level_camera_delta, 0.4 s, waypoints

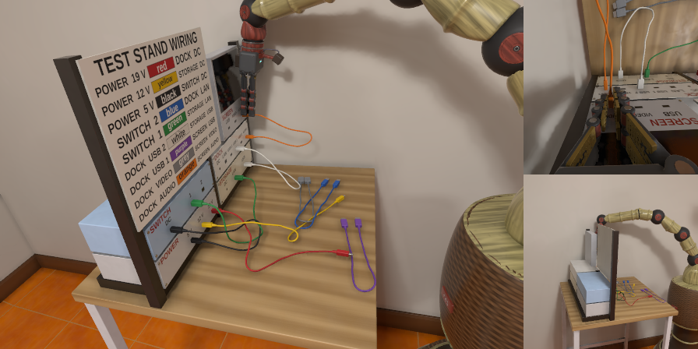R -73 315 1011, -18 98 4, -27 -1 -96, 9. Base. Camera 549, -5 48 88, 99 10 0

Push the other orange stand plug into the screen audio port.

R489499502501501501491 B501500500
